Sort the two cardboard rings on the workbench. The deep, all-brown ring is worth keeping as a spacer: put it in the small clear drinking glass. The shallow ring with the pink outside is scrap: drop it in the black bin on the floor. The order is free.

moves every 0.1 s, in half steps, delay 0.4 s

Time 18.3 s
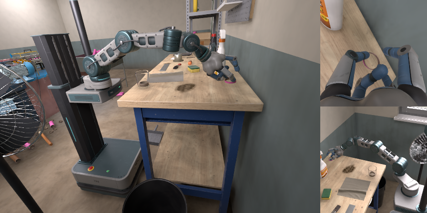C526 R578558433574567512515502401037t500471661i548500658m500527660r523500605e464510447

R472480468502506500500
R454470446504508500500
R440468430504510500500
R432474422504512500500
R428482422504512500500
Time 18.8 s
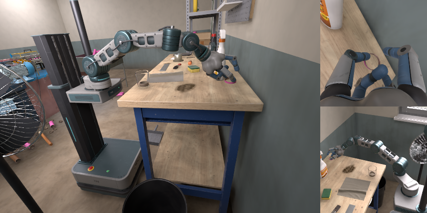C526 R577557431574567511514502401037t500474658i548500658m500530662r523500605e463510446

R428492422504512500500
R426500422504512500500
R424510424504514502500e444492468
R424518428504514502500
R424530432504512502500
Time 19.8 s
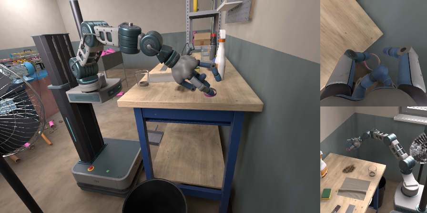C526 R539555391574567499491509401037t500474658i548500658m500530662r523500605e435499430

R434580468500512504500
R438584474500512504500
R440586480500510504500
R442588484498510504500e482526484
R444592490498510504500
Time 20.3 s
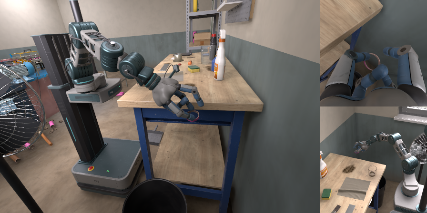C526 R520572378572569491479510403037t500474658i548500658m500530662r523500605e425499425

R444592494498510504500
R448592496498510504500
R450594498496510504500
R450596500496508504500
R450596502496508504500
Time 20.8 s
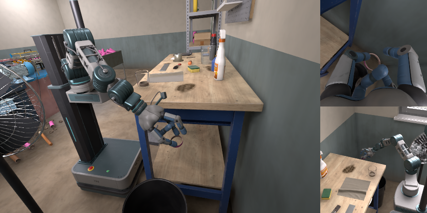C526 R505597373569571484469508405037t500474658i548500658m500530662r523500605e419505421

R450596502496508504500e496556484
R452596502496508504500e494564486
R452596500496508502500
R454594500498508502500
R458590498498508502500
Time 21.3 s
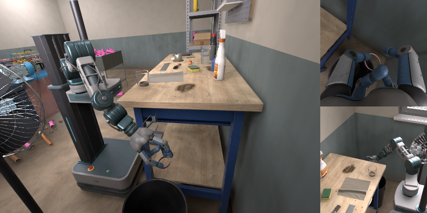C526 R491622373564573476461504408037t500474658i548500658m500530662r523500605e419515416

R464578496498506502500
R468564494498504502500
R474552492
R482538492
R488524494500502500500
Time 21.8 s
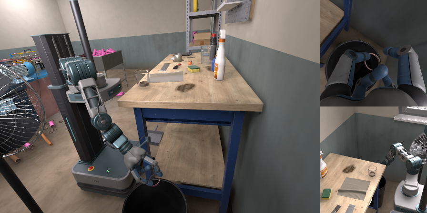C526 R479648372561574470455501411037t500474658i548500658m500530662r523500605e417533412

R494510498
R498504500
hold
hold
Rt500492499i485500500m500503495r485500526
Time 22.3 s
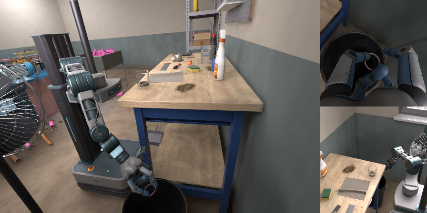C526 R474659370560574469453500412037t500474658i548500658m500530662r523500605e414545410

Rt500481499i497500500m500517494r443500549
Rt500470499i511500500m500533493r425500548
R500498500t500465500i529500499m500538497r424500530
R500490500t500463500i537500500m500538500r444500511
R500478500t500462500i540500499m500537501r447500501
R500460500t500475500i526500500m500524502r467500500
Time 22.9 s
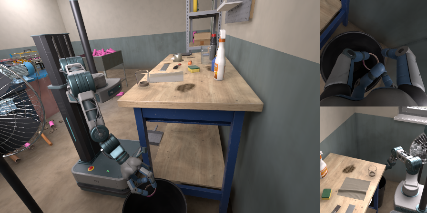C526 R473659370560574469453500412046t500467657i540500658m500532659r511500627e414545410

R500446500i517500499m500515500r478500499
R500438500t500495499m500507499r490500498
R500440500t500497500
R502448500m500502500e490456512
R502456500
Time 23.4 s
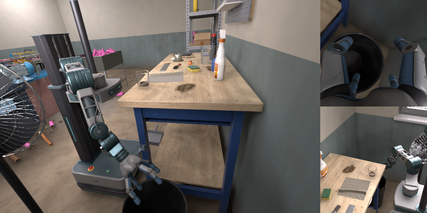C526 R473654370560574469453500412156t500412658i587500658m500587658r417500659e414540410

R500466500r499500500
R502478500
R500490500
hold
hold
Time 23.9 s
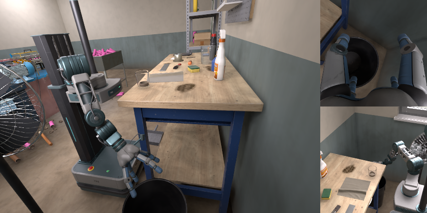C526 R473639370560574468453500412160t500406658i593500657m500594657r407500657e413527412

hold
hold
hold
hold
hold
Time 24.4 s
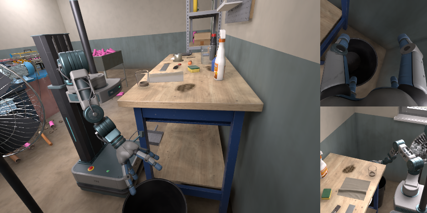C526 R473636370560574469453500412160t500406658i593500657m500594658r406500657e412524412

hold
hold
hold
hold
hold
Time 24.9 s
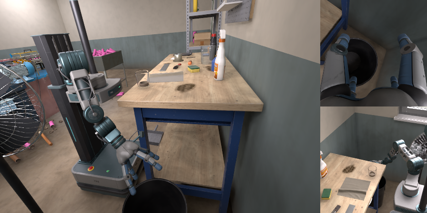C526 R473636370560574469453500412160t500406658i593500657m500594658r406500657e412524412

done
